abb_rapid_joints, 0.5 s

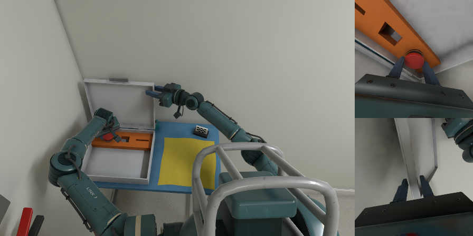R joints 72 -3 -57 51 79 -26 -19, 686 167 268, 56 80 -20, -80 58 11, 32. L joints 97 44 -121 66 -89 56 -130, 617 386 62, 28 13 -95, -41 91 0, 48. Torso joints 371. Base. Camera -86 160 1034, 62 -9 -78, -11 -99 3
T_ROB_R: MoveAbsJ [71.6,-3.1,-57.3,50.5,79.1,-25.8,-18.8], vmax, fine, tool0;
T_ROB_R: g_MoveTo 31.8;
T_ROB_L: MoveAbsJ [96.8,43.5,-120.6,66.2,-88.5,56.4,-130.5], vmax, fine, tool0;
T_ROB_L: g_MoveTo 47.7;
Set_torso [371.0];
Set_base [0.0,0.0,0.0];

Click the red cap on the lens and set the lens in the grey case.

T_ROB_L: g_MoveTo 61.7;
Set_base [-0.1,-0.1,0.0];
